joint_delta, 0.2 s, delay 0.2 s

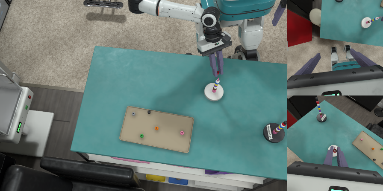R joints 115 68 -98 131 -95 75 50, 451 -233 987, 49 13 -86, 25 -97 0, 16. L joints 133 27 -91 105 -48 98 -100, 325 78 1109, 0 0 -100, 0 -100 0, 128. Torso joints 297. Base. Camera 1017 -551 2194, -39 -1 -92, 14 99 -6

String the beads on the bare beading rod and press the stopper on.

R493486499483496495499484 L500500500499500500499500
